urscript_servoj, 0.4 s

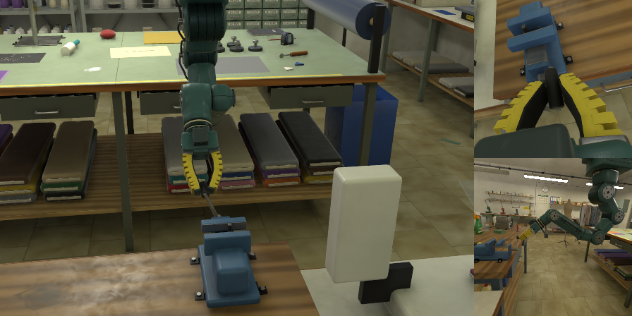R joints -2 -42 66 96 -1 -69 2, 440 -47 113, 77 1 -64, 0 -100 -1, 14. Torso joints 297. Base. Camera 1467 -145 656, -90 15 -41, 16 99 1
servoj([-0.0397, -0.7385, 1.1466, 1.6717, -0.0216, -1.2010, 0.0395])
rq_move(216)
set_torso([0.297])
set_base([0.000, 0.000, 0.0000])

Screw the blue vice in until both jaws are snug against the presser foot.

servoj([0.0788, -0.7041, 0.9980, 1.5570, 0.0764, -0.9805, -0.0960])
rq_move(249)
set_base([0.000, 0.000, 0.0003])
